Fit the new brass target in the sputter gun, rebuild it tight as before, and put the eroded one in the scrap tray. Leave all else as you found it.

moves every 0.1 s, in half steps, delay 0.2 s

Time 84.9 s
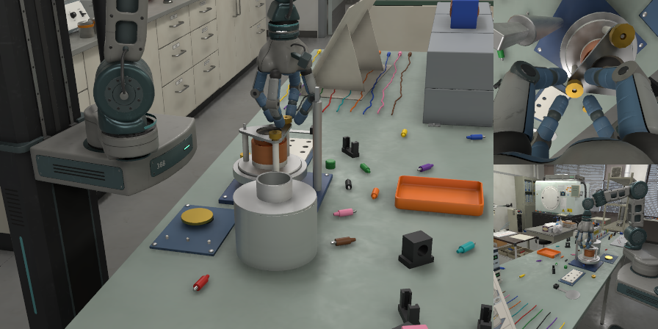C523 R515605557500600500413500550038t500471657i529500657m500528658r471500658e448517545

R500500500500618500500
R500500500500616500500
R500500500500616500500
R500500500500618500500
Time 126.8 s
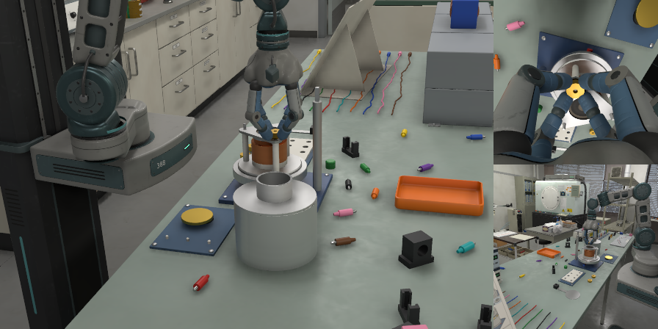C523 R509605537500600500425500566019t500480656i519500656m500518656r481500656e441519540

R499500498500462500500t500503499i496500498m500496498r504500498
R499500498500486500500t500499500i501500500m500501500r499500500
Rt500497500i503500500m500503500r497500500
R500500500t500495500i505500500m500505500r495500500
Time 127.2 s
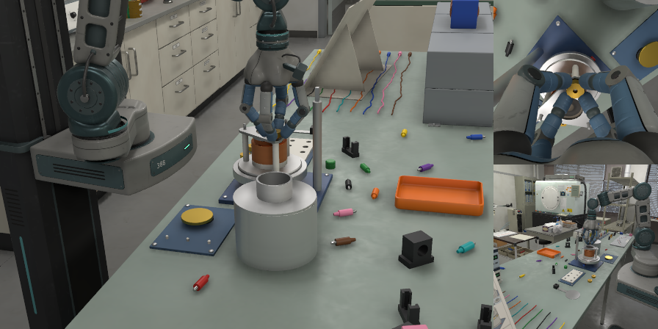C523 R509605537500600500404500530020t500480656i519500657m500519656r480500657e441518540

hold
Rt500498500i504500500m500503500r496500500
R500500500500504500500t500498500i504500500m500503500r497500500
R500500500500524500500t500498501i503500501m500504501r497500501
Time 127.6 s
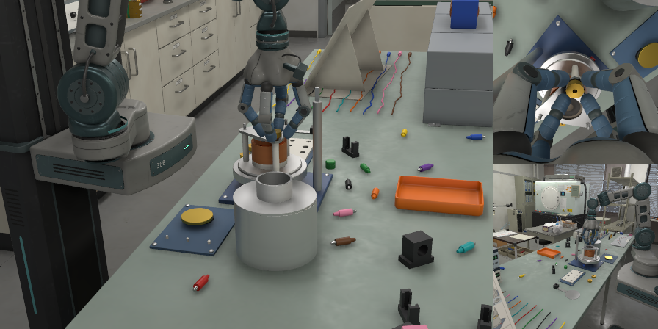C523 R509605537500600500404500529030t500475656i524500657m500524656r476500657e441518540

R500500500500550500500t500498501i503500501
R500500500500580500500t500498501
R500498500500604500500r499500500
R500498500500614500500m500501501
